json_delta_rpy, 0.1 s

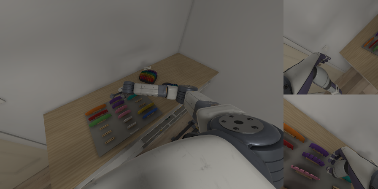R 594 -110 89, -1 0 -100, 99 10 -1, 14, tips 15 37 125, 21 66 125, 4 66 125, -10 41 67, -21 38 63. L 358 513 489, 0 0 -100, -100 0 0, 96, tips 15 12 123, 21 -106 124, 4 -106 125, -13 -107 122, -28 -104 102. Base. Head -26 50. Camera 119 -34 688, 57 -28 -77, -44 -90 0

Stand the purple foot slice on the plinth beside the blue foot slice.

{"right": {"position": {"x": 0.7, "y": 12.6, "z": -0.4}, "rotation": {"roll": -0.2, "pitch": -0.4, "yaw": 0.9}}}
